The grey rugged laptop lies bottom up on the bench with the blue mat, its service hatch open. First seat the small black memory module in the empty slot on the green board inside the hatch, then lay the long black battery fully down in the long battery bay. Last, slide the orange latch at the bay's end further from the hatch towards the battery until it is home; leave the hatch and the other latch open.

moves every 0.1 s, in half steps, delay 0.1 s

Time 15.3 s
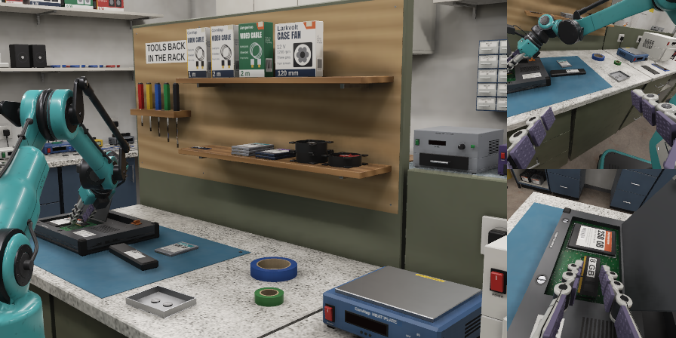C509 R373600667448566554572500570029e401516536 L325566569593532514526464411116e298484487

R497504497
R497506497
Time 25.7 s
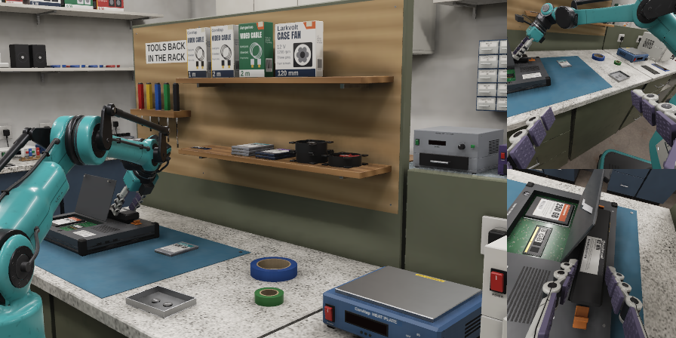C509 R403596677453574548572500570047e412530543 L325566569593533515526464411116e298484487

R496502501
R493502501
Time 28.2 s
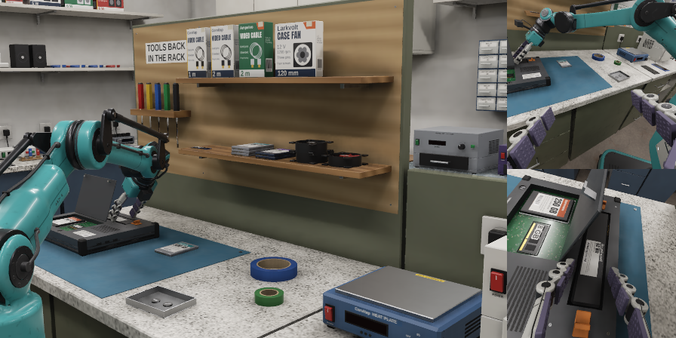C509 R402600678453574548572500570057e412532544 L325566569593533514526464411116e298484487

R529466469
R553472446500498500460
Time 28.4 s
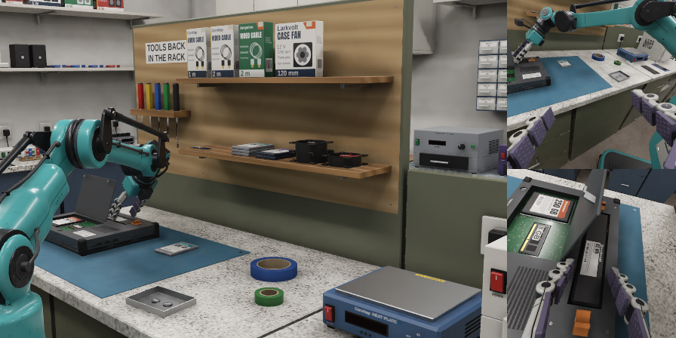C509 R403598677453574548571500570057e412530543 L325566569593532514526464411116e298484487

R570486428500500500460
R573498426500498500468
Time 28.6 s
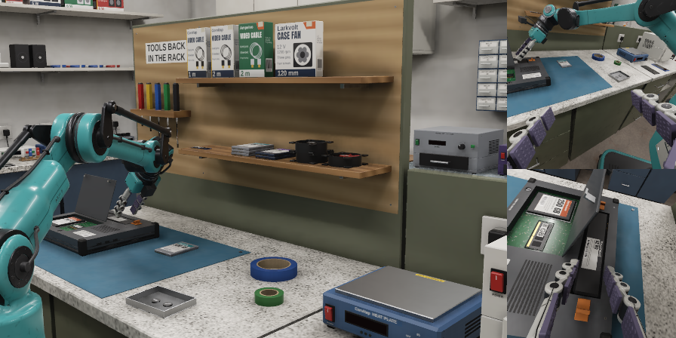C509 R408596672453574548571500570019e415524539 L325566569593532514526464411116e298484487

R555512444
R532522467
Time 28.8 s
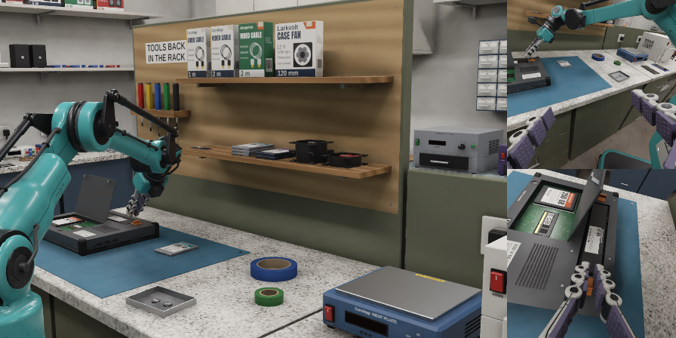C509 R414596666453574548571500570000e417520536 L326566569593532514526464411116e298484487

R512518487500500500500
R503508495
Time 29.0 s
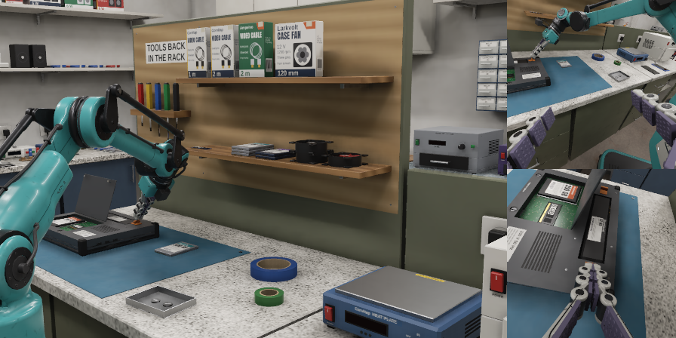C509 R417598664452574548571500571000e418520536 L326566569593533515526464411116e298484487

R500500497
hold
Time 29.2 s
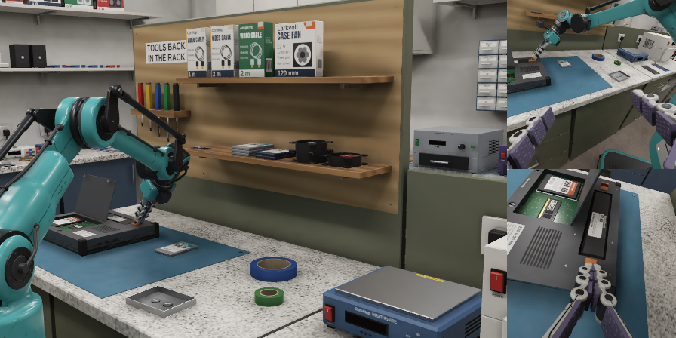C509 R417599663452574548571500571000e418520536 L326566569593533514526464411116e298484487

hold
hold
R496496501
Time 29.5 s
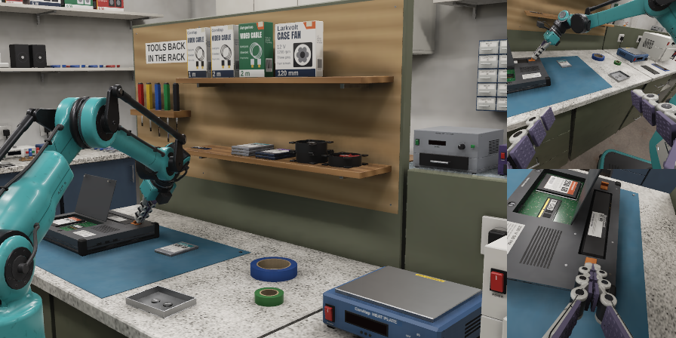C509 R417599663452574548571500570000e418520536 L326566569593533514526464411116e298484487

R493496504
R492496507
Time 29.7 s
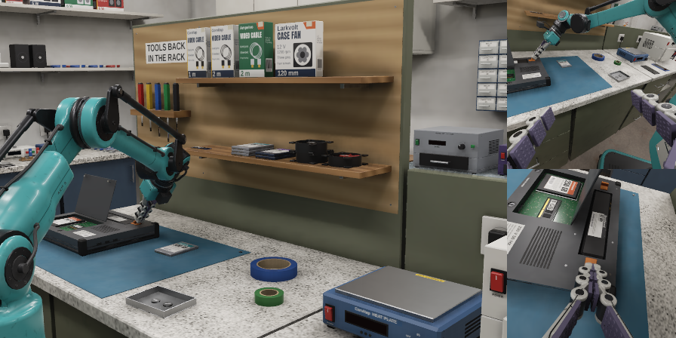C509 R417599664452574548571500571000e418520536 L326566569593533514526464411116e298484487

R491496508
R491496508
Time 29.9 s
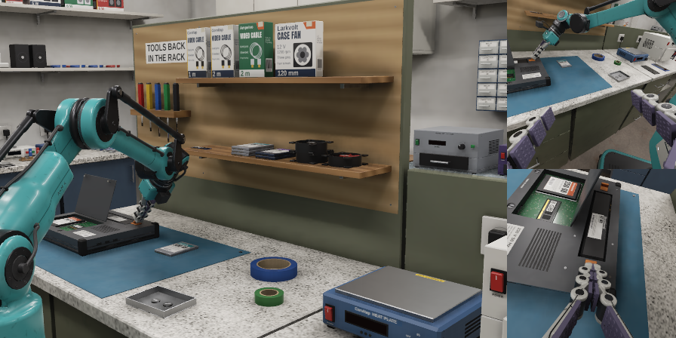C509 R416599665452574548571500571000e417521537 L326566569593533515526464411116e298484487

R490496506
R490498506
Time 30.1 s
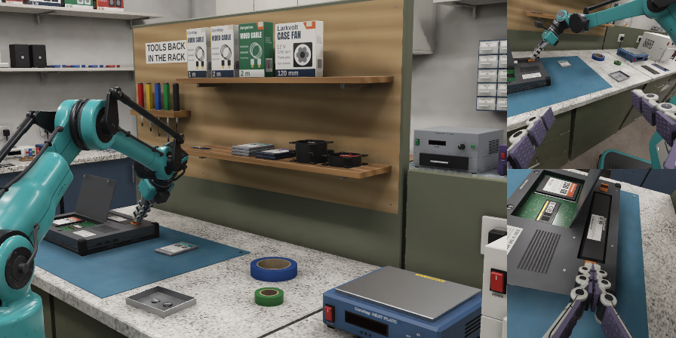C509 R415599665453574548571500571000e417521537 L326566569593533515526464411116e298484487

R490498506
R491498508
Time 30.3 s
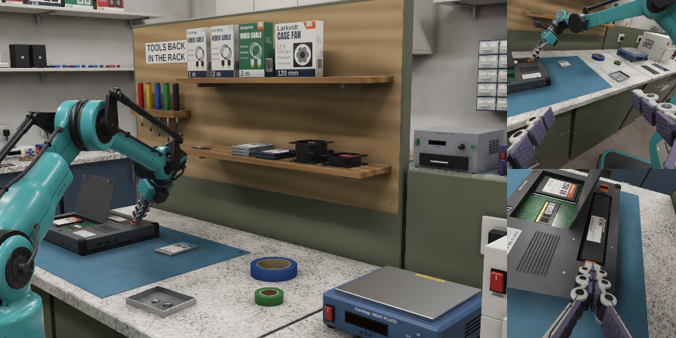C509 R414599666453574548571500570000e417522537 L326566569593533515526464411116e298484487

R491498508
R491498508
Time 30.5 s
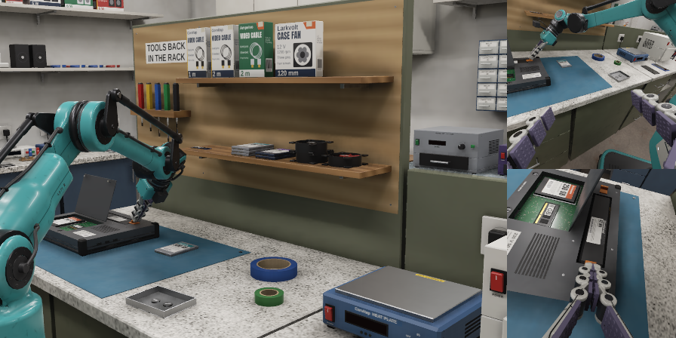C509 R414599667453574548571500571000e417522538 L326566569593533515526464411116e298484487

R489498509
R500498497
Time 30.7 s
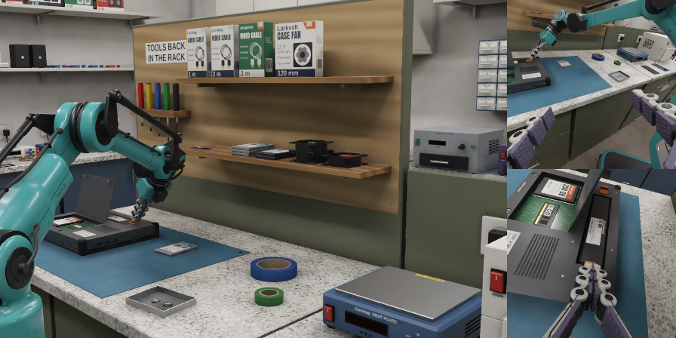C509 R414599667453574548571500571000e417523538 L326566569593533515526464410116e298484487

hold
hold
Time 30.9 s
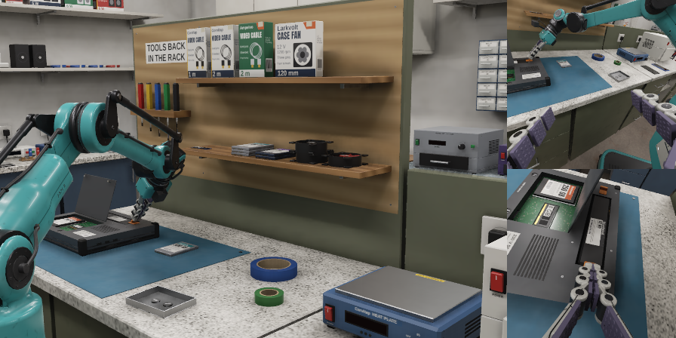C509 R414599667452574548571500570000e417522538 L326566569593533515526464411116e298484487

hold
hold
R499498498
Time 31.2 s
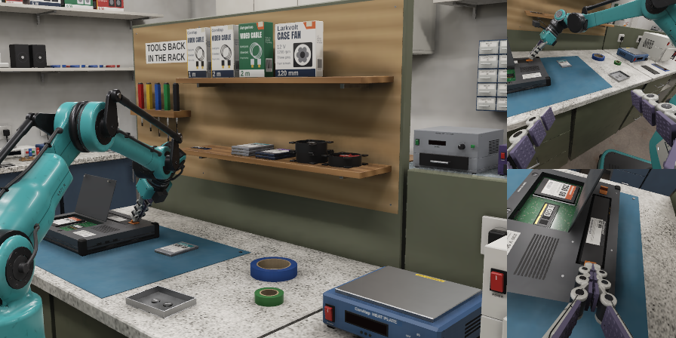C509 R414599667452574548571500571000e417522538 L325566569593533515526464411116e298484487

R500494497
R505484490
R513466475500500500520
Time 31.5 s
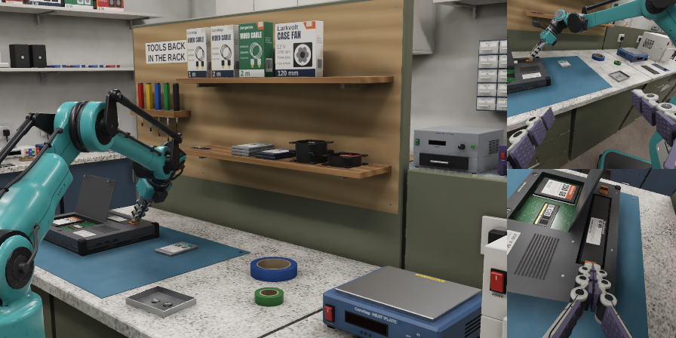C509 R414599667452574548571500571000e417522537 L326566569593533514526464411116e298484487

R521442450
R525424428500500500540
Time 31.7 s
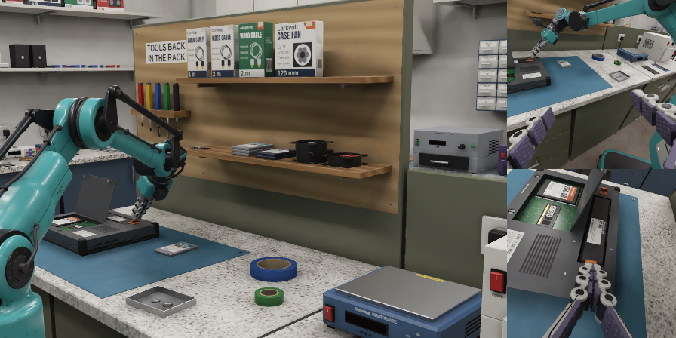C509 R416595663453574548571500571000e417518534 L326566569593533514526464411116e298484487

R526412411500500500540
R525410404500500500540
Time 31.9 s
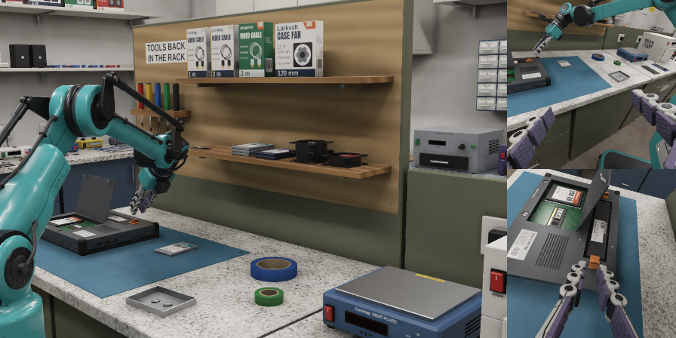C509 R418589658453574548571500570031e417514532 L326566569593532514526464411116e298484487

R525412404500500500540
R522422415498498501540
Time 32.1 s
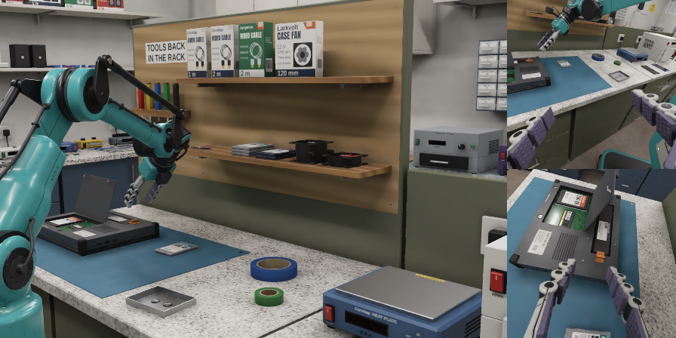C509 R420580648453574548571499570076e416503520 L326566569593532514526464411116e298484487

R516440436498500501524
R510460460
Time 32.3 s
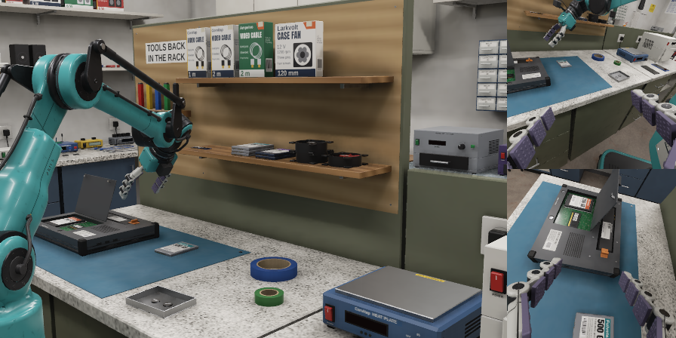C509 R422574641453574548571500570101e415498515 L326566569593532514526464411116e298484487

R504480480
hold
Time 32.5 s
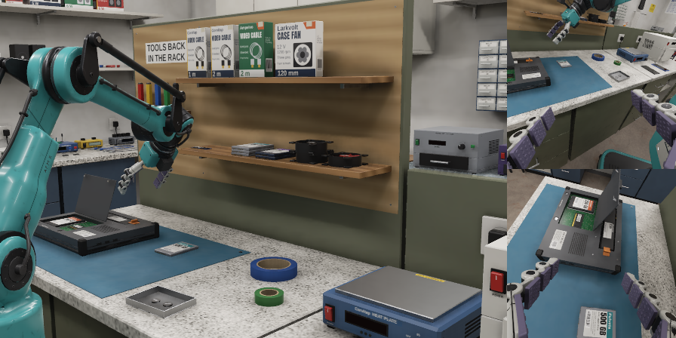C509 R423572639453574548571500570100e415497513 L326566569593532514526464411116e298484487

hold
R500496497
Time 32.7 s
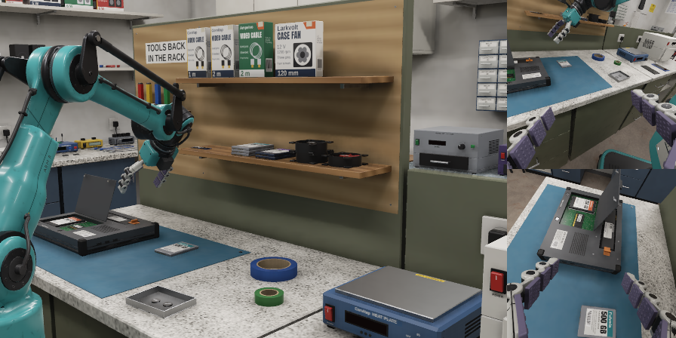C509 R423572639453574548571500570100e415497513 L326566569593533514526464411116e298484487

hold
hold
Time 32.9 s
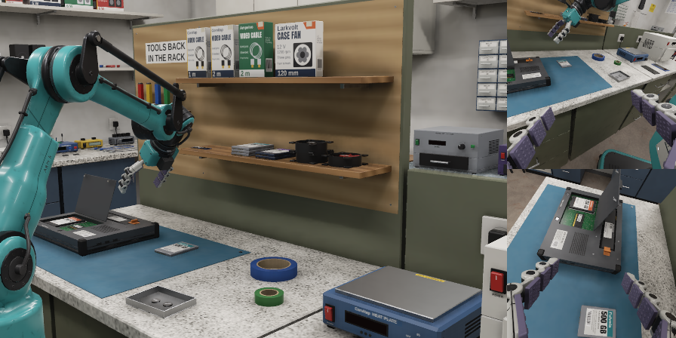C509 R423572639453574548571500570100e415497513 L326566569593533514526464411116e298484487

hold
hold
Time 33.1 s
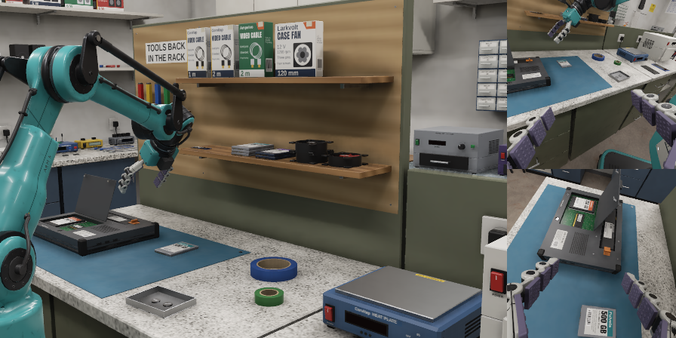C509 R423572639453574548571500570100e415497513 L326566569593533514526464411116e298484487

hold
hold
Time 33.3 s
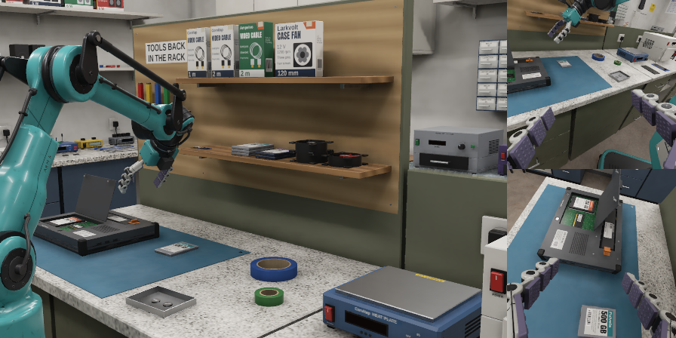C509 R423572639453574548571500570100e415497513 L326566569593533514526464411116e298484487

done
